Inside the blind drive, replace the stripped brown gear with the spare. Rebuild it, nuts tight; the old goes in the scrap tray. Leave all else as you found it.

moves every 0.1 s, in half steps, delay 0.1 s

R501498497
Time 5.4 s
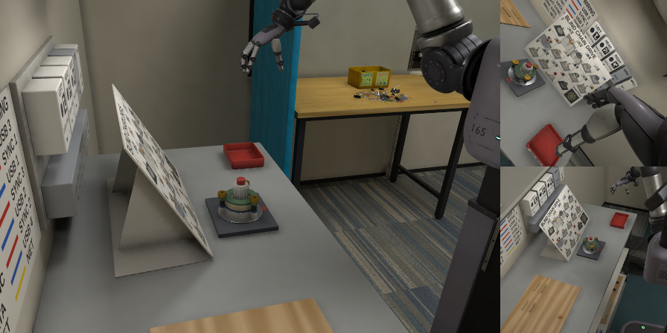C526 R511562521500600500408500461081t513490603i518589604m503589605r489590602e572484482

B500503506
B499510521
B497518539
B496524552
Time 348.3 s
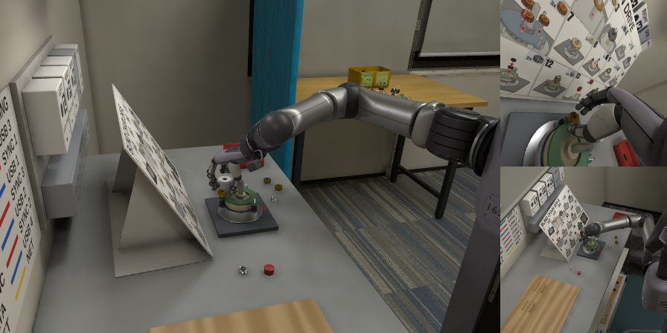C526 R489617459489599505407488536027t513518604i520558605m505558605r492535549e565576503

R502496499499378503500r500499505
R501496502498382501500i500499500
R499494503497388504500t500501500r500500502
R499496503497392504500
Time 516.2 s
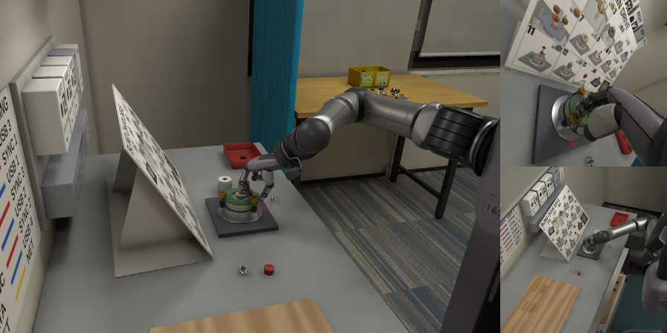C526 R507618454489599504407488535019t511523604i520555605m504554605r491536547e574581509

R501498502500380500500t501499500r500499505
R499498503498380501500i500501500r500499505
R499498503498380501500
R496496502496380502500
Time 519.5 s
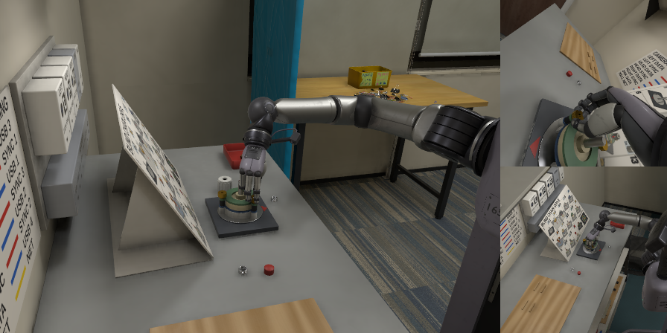C526 R507620455497599490468489406008t512529604i521550605m505549604r492534551e580586511

R503498496498618501500r500501498
R502498495498618501500r500501498
R501498493498618501500m500491496
R499498494498618501500
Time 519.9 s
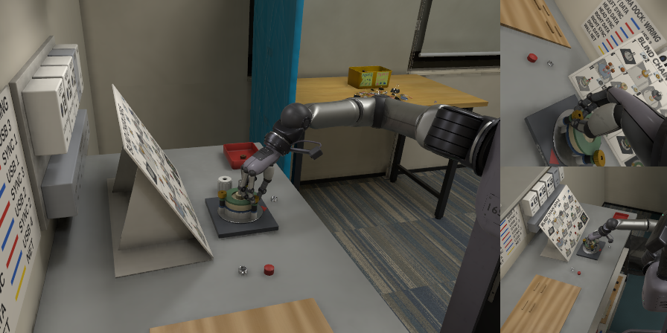C526 R507620455490599494414489450009t512528604i521551605m505550605r492535548e590586515

R499498494501620502500
R497498495501624502500r500501499
R497498495503624501500
R497498495503612501500
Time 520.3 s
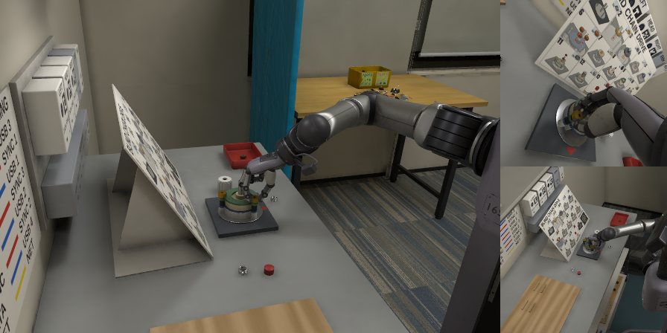C526 R507620454489599501402489517009t512528604i521550605m504550605r491535547e580582512

R496498497503594501500
R498498496503562501500
hold
R499498498502512499500
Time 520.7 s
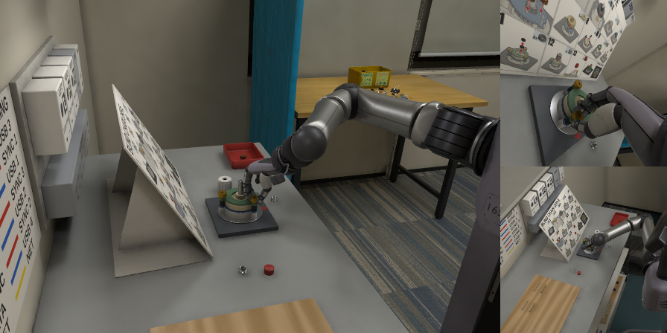C526 R507620454490599507428488568009t511528604i521550605m504550605r491536547e564576502

Rt506519493m500490495
hold
Rt505516494i497492497m500492496
Rt502507498i499496499m500497499
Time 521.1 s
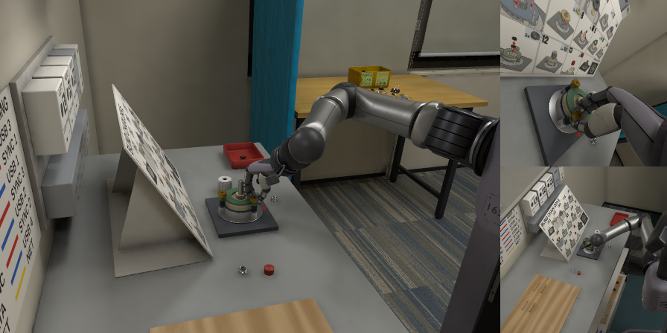C526 R507620454491599508431488571009t511528604i521550605m504550605r491536547e562575501

R497498499502498499500t499500500i500501500m500501500
R497494499502478499500t499498500i501501500m500502500
R500490500502450499500t500497500i500503500m500503500
R501486502501420497500t500497500i500504500m500504500
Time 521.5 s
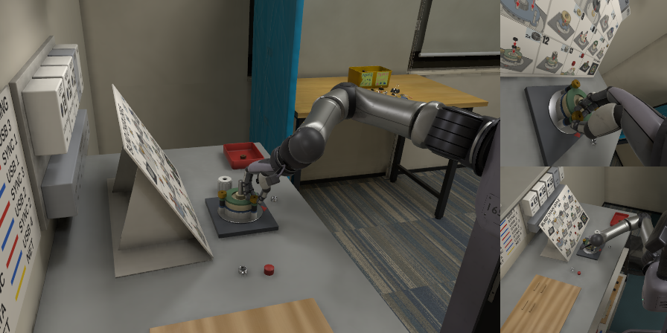C526 R507620454490599508429487569013t510526604i521551606m504552605r491536547e563576502

R504484503502400499500t501494500i500507500m500506500r500499503
R504488503500388500500t501495500i499506500m501505500r500499504
R504492503500382500500t502497500r500500505
R501496502500380500500i499501500r500499505
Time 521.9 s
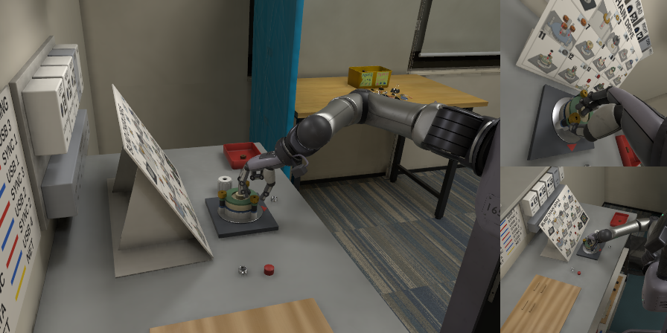C526 R507618454489599503403489523025t511520604i521558606m504558605r492535549e577582511

R499498503500380500500r500499504
R496500502498382501500r500499503
R496498502496382502500
R496498502496382502500r500500501
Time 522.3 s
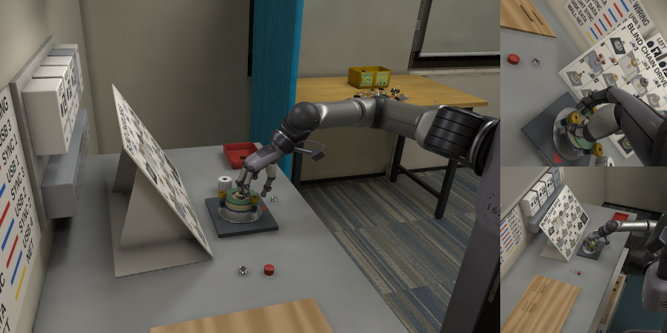C526 R507617454491599495412490454027t513519604i520559606m505559605r492534554e589587514

R496496500498380501500
R497498499498380501500
R498496496498380501500
R498500496498380501500
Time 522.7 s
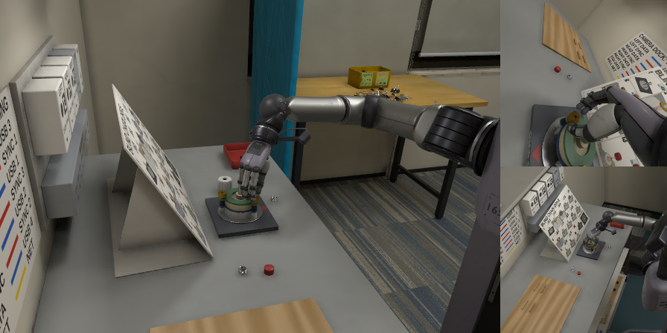C526 R507618455496599489463489408027t513519604i520559606m505559605r492534555e581585512

R498504496498380501500
R498510496498390501500
R498512496498404501500
R499508498500434500500
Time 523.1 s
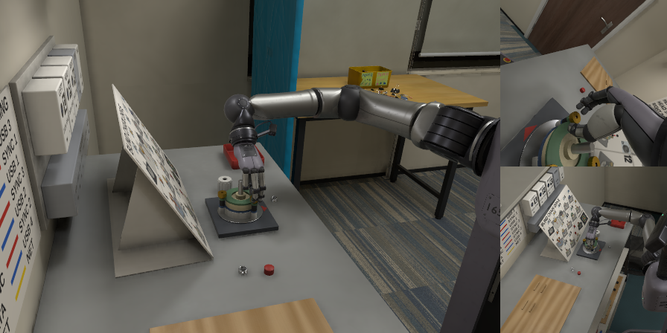C526 R507618455504599488531488406027t513519604i520559606m505559605r492534555e565577503

hold
hold
hold
R499500498t498500500
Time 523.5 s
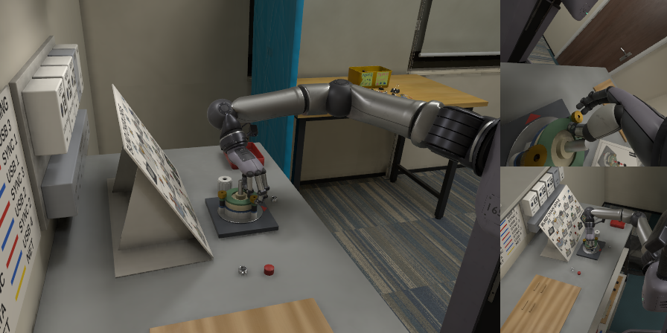C526 R507619455508599490557487419026t514520604i520559606m505559605r492534555e558573496

Rt498502500i500497500m500497500
Rt499504500i500494500m500495500
R501500497500502500500t499504500i500494500m500495500
Rt499504500i500494500m500495500
R502500499500504500500t500504500i500494500m500495500
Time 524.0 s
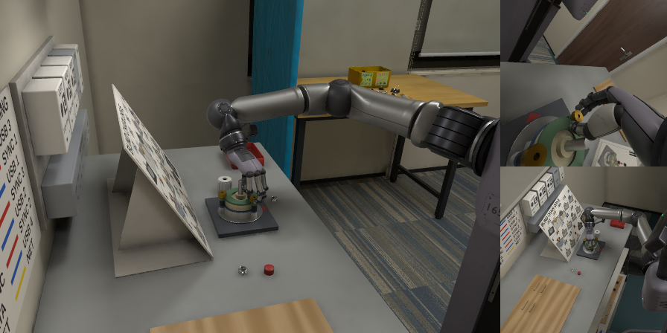C526 R506620454507599490557487419018t513524604i520554606m505555605r492534555e557573496

Rt500504500i500493500m500495500
R502498499500504500500t500499500i500499499m500494500
R502500499500520500500t501506499i499494498m500497499
R503500501501540502500t501514495i498491496m500494496r500500498
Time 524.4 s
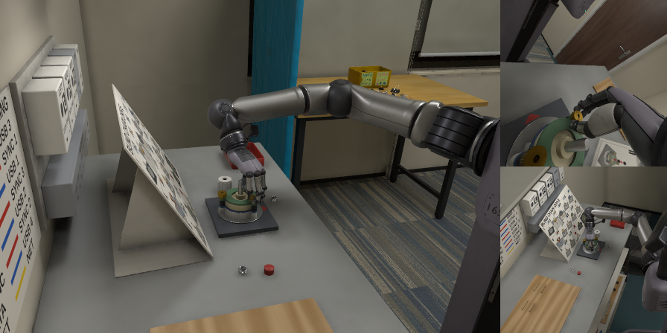C526 R506620454507599490555487417013t512525605i521551607m505550606r492534555e558573497

R503500501501570502500t502522492i497487496m499492495
R503500501500596500500t503521492i497487495m499491495r500500498
R504498500500614500500m499490495r500500498
R504498500498622501500t505520493i497486495r500500498
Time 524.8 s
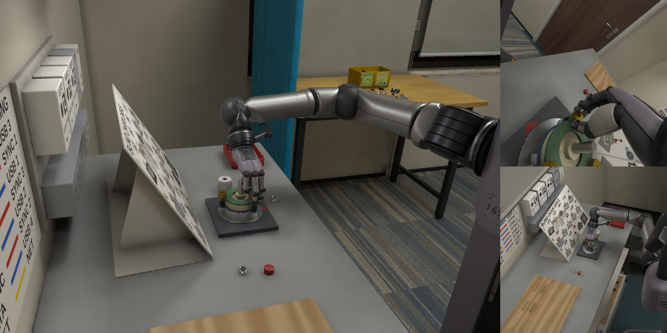C526 R507620454503599489524489403010t511527604i520550606m505550605r492534553e567578504

R504498498498624501500r500500498e601542545
R504498498498624501500r500500498
R504498498498620501500
R503498496499618503500r500500498
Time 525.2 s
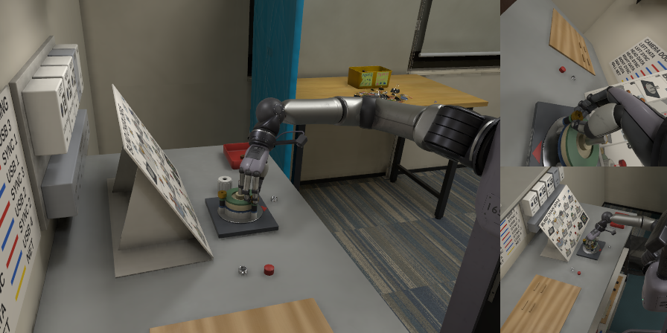C526 R507620455495599490453489412010t511527604i520550606m505550605r492534551e583586513

R503498496499616503500
R502498495499616503500t505520493r500501498
R502498495499618503500
R501498493501620502500
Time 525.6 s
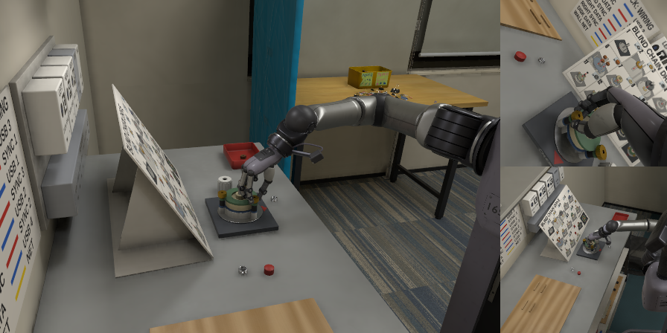C526 R507620455490599496408489463010t511527604i520551606m505550605r492534549e589585515

R499498494501624502500
R499498494501624502500t506520492r500501499
R499498494501614502500
R500498496503598501500
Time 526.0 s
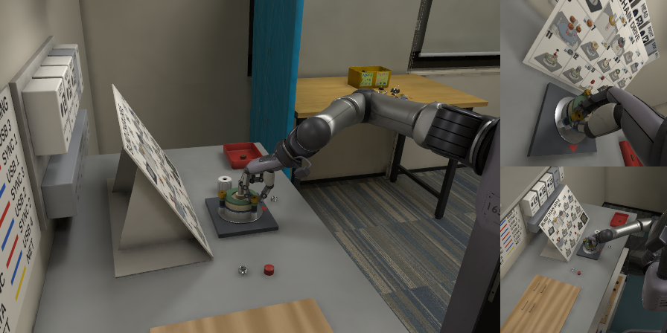C526 R507620454489599503406489533010t511527604i520550606m504549605r492535548e575580509

R500498496503568501500
R500498496504538500500
hold
R499498498502504499500
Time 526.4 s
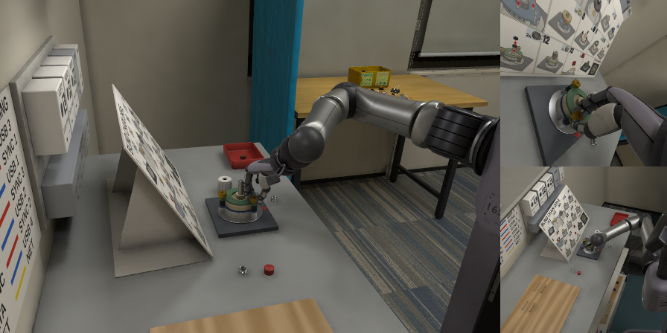C526 R507620454491599508431488571010t511527604i520550606m504549605r492536547e562575501

hold
Ri498487495m500492497
Rt503510497i499494498m500496498
R500498496502498499500t500499500i500501500m500501500
R500494496502480499500t500499500i499502500m500502500
R501490497502456499500t500498500i500503500m500503500
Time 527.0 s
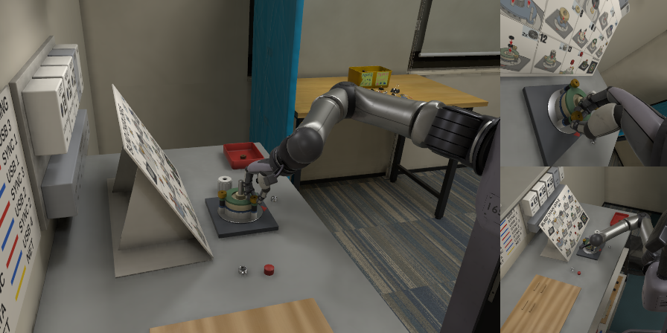C526 R507620454491599509432488572012t511526604i520551606m504550605r492536547e562575501

R502486499500426500500t501497500i500503500m500503500
R503484501500404500500t501493500i500508500m500507500r500499502
R504488503500390500500t501495500i500506499r500498505
R502492504500384500500t501498500m501504500r500498506
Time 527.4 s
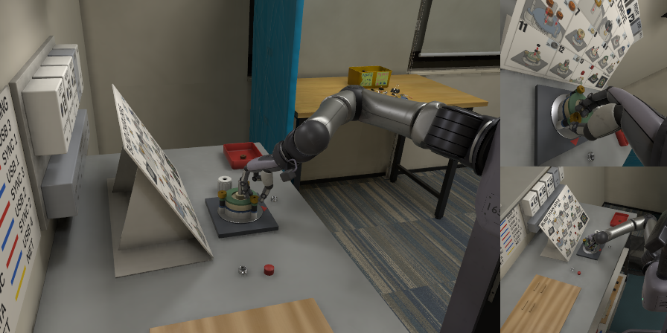C526 R507618454490599505411488543021t512522604i520555606m504555605r492536547e571579507

R501496502498382501500r500499505
R501498502498380501500r500500504
R498498501498382501500
R496498502498382501500
